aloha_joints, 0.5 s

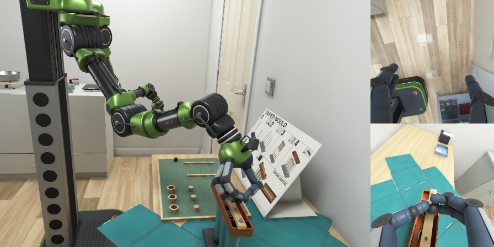R joints 52 45 71 9 -71 95, 512 -860 1043, -8 -74 -67, -94 -17 31, 6, tips 0 -13 129, 12 5 129, -12 15 131. L joints 54 17 76 38 -79 107, 441 593 750, 1 1 -100, 96 -28 1, 126, tips 0 75 145, 12 -74 147, -12 -74 147. Torso joints 600. Base. Camera 278 -1360 1407, 18 93 -33, 98 -17 5
[0.935, 0.288, 1.335, 0.669, -1.380, 1.870, 1.00, 0.000, 0.075, 0.145, 0.012, -0.074, 0.147, -0.012, -0.074, 0.147, 0.905, 0.782, 1.231, 0.152, -1.240, 1.655, 0.05, 0.000, -0.013, 0.129, 0.012, 0.005, 0.129, -0.012, 0.015, 0.131, 0.600, 0.000, 0.000, 0.000]

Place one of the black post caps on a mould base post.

[0.935, 0.288, 1.335, 0.668, -1.380, 1.870, 1.00, 0.000, 0.075, 0.145, 0.012, -0.074, 0.147, -0.012, -0.074, 0.147, 0.948, 0.856, 1.060, 0.195, -1.146, 1.592, 0.00, 0.000, -0.009, 0.128, 0.012, 0.004, 0.128, -0.012, 0.009, 0.128, 0.600, 0.000, 0.000, 0.000]
